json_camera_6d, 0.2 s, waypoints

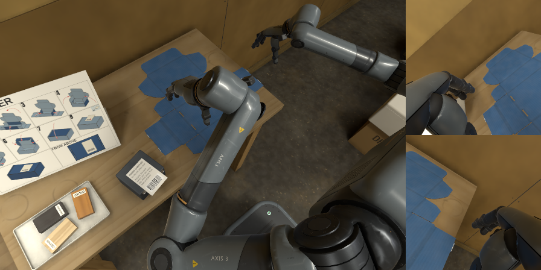R 252 -332 1030, -6 57 82, -56 -70 44, 96, tips 17 -13 122, 29 106 123, 6 107 125, -18 107 121. L -27 -80 702, -5 47 88, 62 71 -34, 96, tips 17 13 122, 29 -106 123, 6 -107 125, -18 -107 121. Base. Camera 1694, 5 -47 -88
{"right": {"position": [0.252, -0.332, 1.030], "rotation": [-0.827, 0.429, -0.364, -0.559, -0.701, 0.444], "gripper": 0.096, "thumb": [0.017, -0.013, 0.122], "index": [0.029, 0.106, 0.123], "middle": [0.006, 0.107, 0.125], "ring": [-0.018, 0.107, 0.121]}, "left": {"position": [-0.027, -0.080, 0.702], "rotation": [0.781, -0.530, 0.329, 0.622, 0.706, -0.339], "gripper": 0.096, "thumb": [0.017, 0.013, 0.122], "index": [0.029, -0.106, 0.123], "middle": [0.006, -0.107, 0.125], "ring": [-0.018, -0.107, 0.121]}, "base": [0.000, 0.000, 0.000]}

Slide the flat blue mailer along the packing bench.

{"right": {"position": [0.215, -0.315, 1.030], "rotation": [-0.786, 0.512, -0.347, -0.618, -0.664, 0.421], "gripper": 0.096, "thumb": [0.017, -0.013, 0.122], "index": [0.029, 0.106, 0.124], "middle": [0.006, 0.107, 0.125], "ring": [-0.018, 0.107, 0.121]}, "left": {"position": [-0.026, -0.080, 0.702], "rotation": [0.782, -0.531, 0.328, 0.622, 0.706, -0.339], "gripper": 0.096, "thumb": [0.017, 0.013, 0.122], "index": [0.029, -0.106, 0.123], "middle": [0.006, -0.107, 0.125], "ring": [-0.018, -0.107, 0.121]}, "base": [0.000, 0.000, -0.001]}
